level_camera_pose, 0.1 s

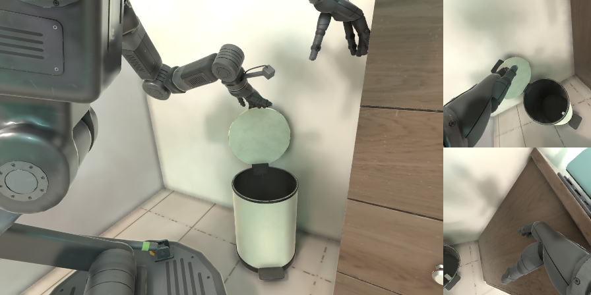R 273 78 685, 0 100 0, 97 0 24, 96, tips 15 -12 123, 21 106 124, 4 106 125, -13 107 122, -28 104 102. L 72 277 788, 1 100 1, -45 1 -89, 30, tips 56 -104 75, 27 -144 96, 4 -154 102, -18 -145 97, -39 -120 88. Camera 887, -3 41 91, 100 8 0
R568520421500600500597500524096t500500500i500500500m500500500r500500500l500500500 L518569447501600501455501411030t500500500i500500500m500500500r500500500l500500500

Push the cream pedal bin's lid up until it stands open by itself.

done
